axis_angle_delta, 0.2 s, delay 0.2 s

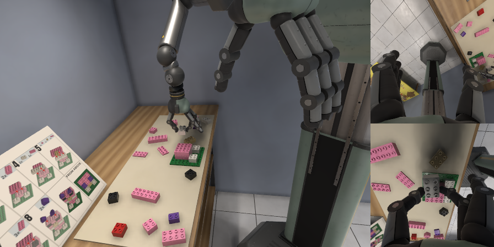R 239 -468 113, 0 -1 -100, -74 68 0, 27, tips 0 -24 145, 23 78 145, 0 21 146, -23 84 143. L 440 51 453, 0 0 -100, 0 -100 0, 126, tips 0 76 145, 23 -74 147, 0 -74 147, -23 -74 147. Base. Camera 673 204 555, -50 -73 -46, -79 60 -11

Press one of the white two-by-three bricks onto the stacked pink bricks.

right position: 1.1 4.6 -2.4; rotation: 0.00 0.01 -1.00 7.8; gripper: 1.2; thumb: 0.0 0.8 -0.3; index: 0.0 0.0 0.0; middle: 0.0 -1.3 -0.4; ring: 0.0 0.5 -0.3
left position: 0.0 0.0 0.0; rotation: -0.60 0.80 0.01 0.1
base: 0.0 0.0 0.0
